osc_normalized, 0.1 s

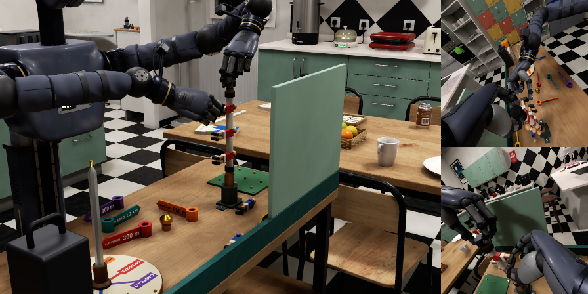R 591 81 284, -2 85 -53, 100 2 0, 16, tips 15 25 124, 15 68 125, 6 44 74, -10 40 66, -21 39 60. L 595 143 351, -13 -4 -99, -26 97 0, 24, tips 16 -28 124, 24 -67 126, 6 -66 125, -10 -43 56, -22 -42 51. Base. Camera 1374 -966 600, -56 77 -30, 81 59 0

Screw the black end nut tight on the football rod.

[0.000, 0.000, 0.000, 0.000, 0.000, 0.000, 0.66, 0.000, 0.000, 0.000, 0.000, 0.000, 0.000, 0.000, 0.000, 0.000, 0.000, 0.000, 0.000, 0.000, 0.000, 0.000, 0.002, -0.003, -0.001, -0.004, 0.001, -0.147, 0.80, 0.004, 0.012, 0.002, 0.002, -0.011, 0.003, 0.000, 0.000, 0.000, 0.000, 0.000, 0.000, 0.000, 0.000, 0.000, 0.000, 0.000, 0.000]
